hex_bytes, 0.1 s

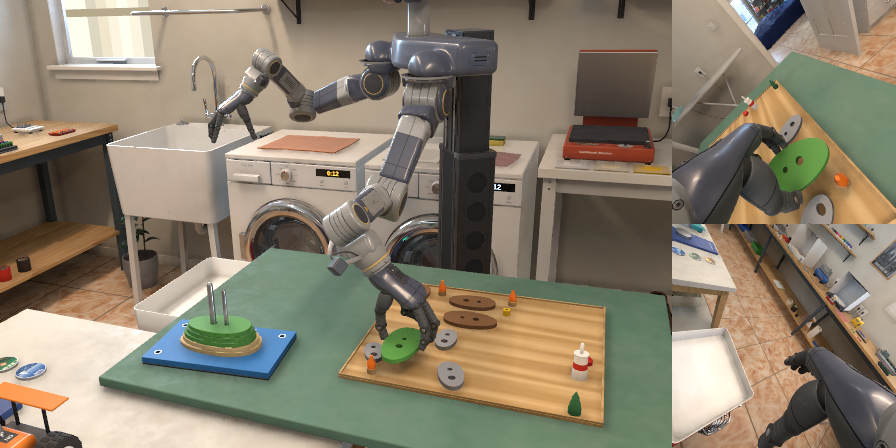R -312 378 1898, 0 100 0, -98 0 -21, 96, tips 15 -12 123, 21 106 124, 4 106 125, -13 107 122, -28 104 102. L 106 599 1075, 2 100 4, -90 0 44, 62, tips 15 -9 124, 23 -86 125, 6 -86 125, -10 -40 60, -21 -40 55. Base. Camera 657, -1 33 94, 100 3 0

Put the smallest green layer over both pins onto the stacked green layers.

80080080080080080000080080080080080080080080080080080080080080080086090A77A80B80491E8208008008008008008008037F0808800800800800800800800800800
